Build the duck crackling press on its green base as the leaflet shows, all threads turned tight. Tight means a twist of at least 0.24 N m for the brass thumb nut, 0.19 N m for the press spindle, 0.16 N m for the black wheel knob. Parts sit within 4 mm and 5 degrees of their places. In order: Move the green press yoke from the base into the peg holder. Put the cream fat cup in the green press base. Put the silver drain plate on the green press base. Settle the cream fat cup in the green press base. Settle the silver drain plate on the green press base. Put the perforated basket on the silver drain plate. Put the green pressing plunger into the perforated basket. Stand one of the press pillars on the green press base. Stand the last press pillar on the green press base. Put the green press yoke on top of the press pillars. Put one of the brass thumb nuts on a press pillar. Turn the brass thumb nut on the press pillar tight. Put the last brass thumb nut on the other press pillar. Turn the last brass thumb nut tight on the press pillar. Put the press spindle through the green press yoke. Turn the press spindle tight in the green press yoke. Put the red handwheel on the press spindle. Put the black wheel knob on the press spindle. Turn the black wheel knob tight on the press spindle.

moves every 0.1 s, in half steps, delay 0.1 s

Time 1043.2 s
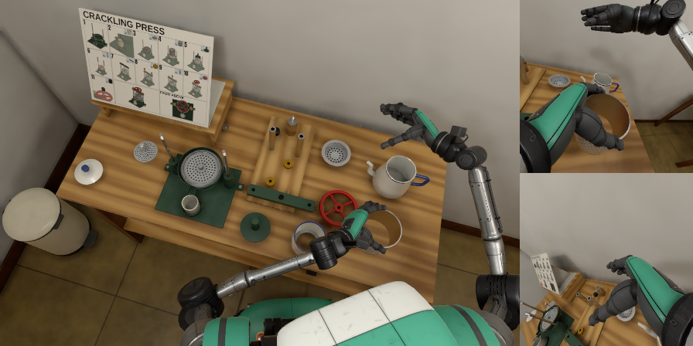C567 R582721379410542511512500599096t515488623i521606624m504606625r487607622l472604602e640731271 L579751318582557492490500401096t516509623i521390622m504390624r487391620l472397603e461750269

L390472548500472500500e434486474
L390484548500468500500e438486468
L388494546500468500500
L388498546500466500500
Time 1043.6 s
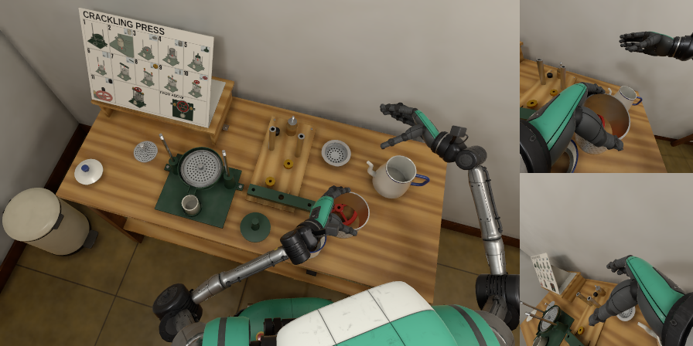C567 R582721379410542511512500599096t515488623i521606624m504606625r487607622l472604602e640732271 L556746328582557508510500401096t515509623i521390622m504390624r487391620l472397603e448747265

L386502544500466500500
L386502542500466500500m501515501r502511503e452482458
L386504538500466500500e452478460
L386502534500464500500e456476460
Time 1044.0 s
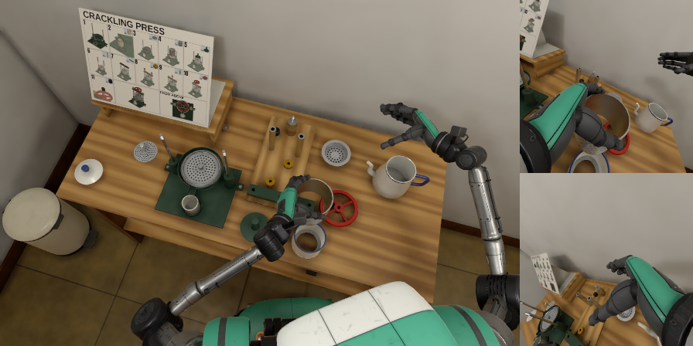C567 R582721379410542511512500599096t515488623i521606624m504606625r487607622l472604602e640731271 L533746338578557527533500406096t515509623i521390622m504390624r487391620l472397603e437743256

L384500530500464500500e458476460
L382498526500464500500e460474460
L380496520500464500500t498468502m501515502r502512503e462470460
L380492516500464502500e462466460
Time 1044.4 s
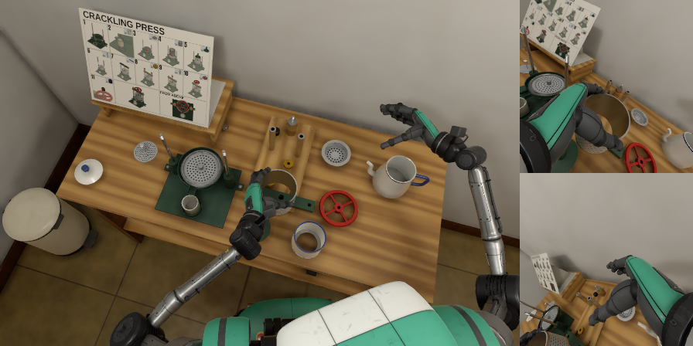C567 R582721379410542511512500599096t515488623i521606624m504606625r487607622l472604602e640732271 L508746345568557546556499417096t515509623i521390622m504390624r487391621l472397603e428738248

L380490510500464502500e464464462
L382490506500464500500e466462464
L382488504500462500500e470460468
L382486508500462502500e476464474
